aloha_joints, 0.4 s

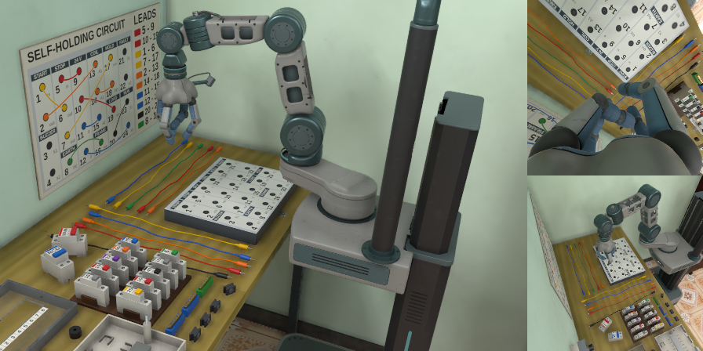R joints 21 -32 7 99 -2 77 -77, 547 11 205, -6 0 -100, 0 100 0, 0, tips 0 28 121, 20 0 158, 0 45 158, -20 0 158. Torso joints 587. Base. Camera -162 1314 870, 29 -83 -47, -93 -36 6
[0.366, -0.562, 0.129, 1.735, -0.032, 1.336, -1.344, 0.00, 0.000, 0.028, 0.121, 0.020, 0.000, 0.158, 0.000, 0.045, 0.158, -0.020, 0.000, 0.158, 0.587, 0.000, 0.000, 0.000]

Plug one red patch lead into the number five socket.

[0.248, -0.483, 0.469, 1.552, -0.075, 1.211, -1.267, 0.00, 0.000, 0.028, 0.121, 0.020, 0.000, 0.157, 0.000, 0.046, 0.158, -0.020, 0.000, 0.157, 0.587, 0.000, 0.000, 0.000]
